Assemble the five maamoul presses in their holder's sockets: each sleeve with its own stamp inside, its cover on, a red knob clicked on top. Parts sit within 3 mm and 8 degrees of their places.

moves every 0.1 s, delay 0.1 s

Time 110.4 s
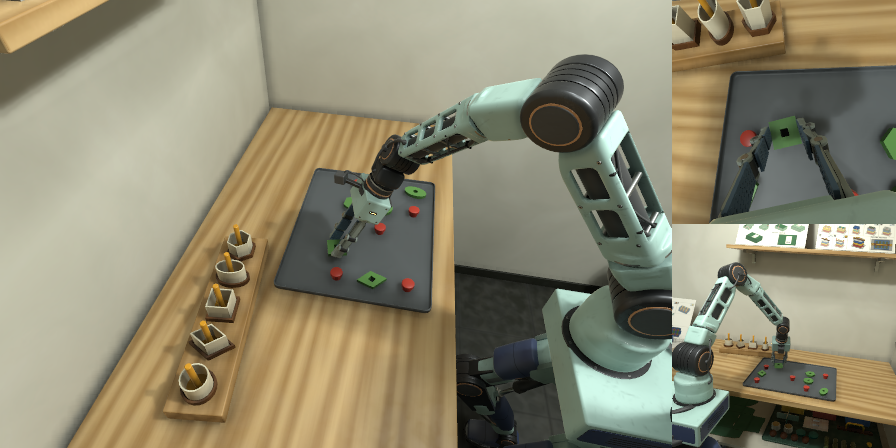C546 R498683410455589496492500600045e571565359

R463475469500503500500
R461477468500504500500
R461477468501504500500
R461479468500504500500
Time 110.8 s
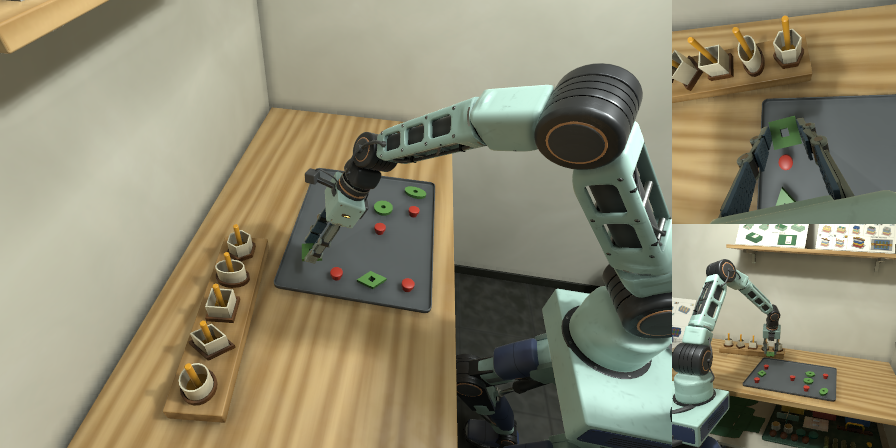C546 R483672396455589498495500600045e569563347

R460481468500504501500
R459482467500504501500
R459481466500504500500
R460482467500504500500
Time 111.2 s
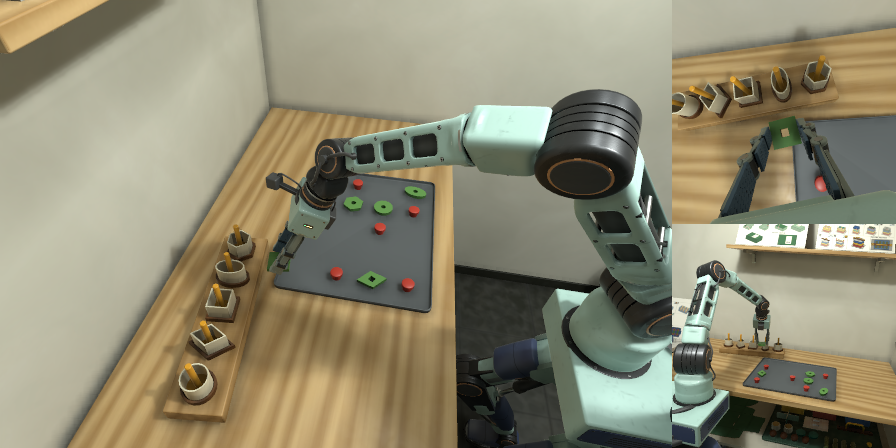C546 R466663381455589501501500600045e565566336

R463484470500504501500
R470486476
R479490482500501501500
R488494491
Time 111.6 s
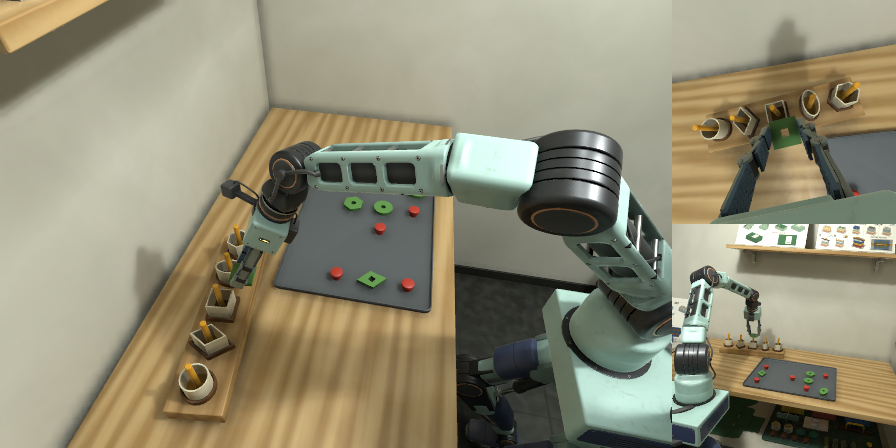C546 R451656367455589503506500600045e559572328

R494497495
hold
hold
hold
